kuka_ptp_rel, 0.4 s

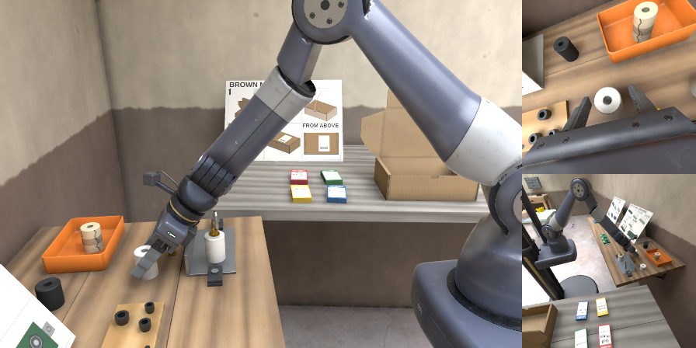R joints 28 55 83 77 17 84, 630 -237 836, 65 -3 -76, -6 -100 -1, 70. Torso joints 488. Base. Camera 482 437 1253, -11 -93 -35, -99 13 -1

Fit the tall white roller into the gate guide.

PTP_REL {A1 -0.06, A2 0.06, A3 -0.16, A4 -0.55, A5 0.00, A6 0.55}
GRIP(30.2)
